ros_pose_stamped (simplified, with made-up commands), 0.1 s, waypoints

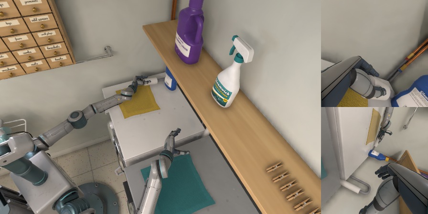R 617 -381 194, 84 -40 -37, 43 90 0, 93, tips 15 -10 122, 22 104 119, 4 105 123, -13 106 119, -28 102 98. L 906 147 72, 90 -39 -20, -39 -92 1, 34, tips 19 -17 127, 23 -63 123, 4 -69 124, -15 -66 123, -29 -50 106. Camera 200 -546 1056, 47 37 -80, 66 -75 5
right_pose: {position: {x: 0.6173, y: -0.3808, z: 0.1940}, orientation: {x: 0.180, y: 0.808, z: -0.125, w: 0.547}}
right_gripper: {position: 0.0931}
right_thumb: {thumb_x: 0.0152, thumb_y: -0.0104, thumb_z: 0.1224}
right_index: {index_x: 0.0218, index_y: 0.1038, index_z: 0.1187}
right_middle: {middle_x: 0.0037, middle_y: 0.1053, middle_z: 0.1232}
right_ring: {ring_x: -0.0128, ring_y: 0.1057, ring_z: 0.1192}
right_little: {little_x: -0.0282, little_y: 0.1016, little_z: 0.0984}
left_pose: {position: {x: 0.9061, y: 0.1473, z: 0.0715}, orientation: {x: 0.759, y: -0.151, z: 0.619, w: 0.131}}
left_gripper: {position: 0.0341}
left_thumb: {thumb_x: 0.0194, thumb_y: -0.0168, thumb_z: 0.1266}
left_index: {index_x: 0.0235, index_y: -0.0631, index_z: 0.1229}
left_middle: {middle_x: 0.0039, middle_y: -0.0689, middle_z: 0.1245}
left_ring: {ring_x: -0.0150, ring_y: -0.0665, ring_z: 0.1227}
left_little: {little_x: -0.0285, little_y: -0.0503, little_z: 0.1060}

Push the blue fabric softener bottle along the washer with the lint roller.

right_pose: {position: {x: 0.6168, y: -0.3799, z: 0.1946}, orientation: {x: 0.184, y: 0.809, z: -0.126, w: 0.543}}
right_thumb: {thumb_x: 0.0150, thumb_y: -0.0102, thumb_z: 0.1221}
right_index: {index_x: 0.0217, index_y: 0.1038, index_z: 0.1185}
right_middle: {middle_x: 0.0037, middle_y: 0.1055, middle_z: 0.1232}
right_ring: {ring_x: -0.0128, ring_y: 0.1058, ring_z: 0.1191}
right_little: {little_x: -0.0280, little_y: 0.1018, little_z: 0.0985}
left_pose: {position: {x: 0.9016, y: 0.1269, z: 0.0722}, orientation: {x: 0.757, y: -0.165, z: 0.616, w: 0.140}}
left_gripper: {position: 0.0202}
left_thumb: {thumb_x: 0.0099, thumb_y: -0.0373, thumb_z: 0.1234}
left_index: {index_x: 0.0238, index_y: -0.0635, index_z: 0.1227}
left_middle: {middle_x: 0.0043, middle_y: -0.0606, middle_z: 0.1219}
left_ring: {ring_x: -0.0137, ring_y: -0.0610, ring_z: 0.1216}
left_little: {little_x: -0.0215, little_y: -0.0439, little_z: 0.1033}
